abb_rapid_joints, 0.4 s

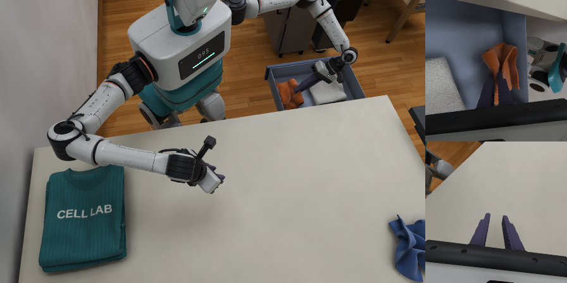R joints 128 58 -119 97 -50 78 -56, 457 -229 991, 1 42 -91, 100 -1 0, 30. L joints 85 70 -116 73 -47 86 -43, 341 394 741, -36 -56 -74, -41 -62 67, 9. Torso joints 279. Base. Camera 709 -456 1871, -35 30 -89, 68 73 -2
T_ROB_R: MoveAbsJ [128.3,57.6,-118.8,97.1,-49.7,77.6,-56.3], vmax, fine, tool0;
T_ROB_R: g_MoveTo 30.3;
T_ROB_L: MoveAbsJ [84.7,69.6,-116.2,72.7,-47.0,85.9,-42.7], vmax, fine, tool0;
T_ROB_L: g_MoveTo 8.6;
Set_torso [278.5];
Set_base [0.0,0.0,0.0];

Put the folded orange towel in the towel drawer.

T_ROB_L: MoveAbsJ [83.5,68.1,-116.1,69.4,-46.4,86.5,-44.6], vmax, fine, tool0;
T_ROB_L: g_MoveTo 5.0;
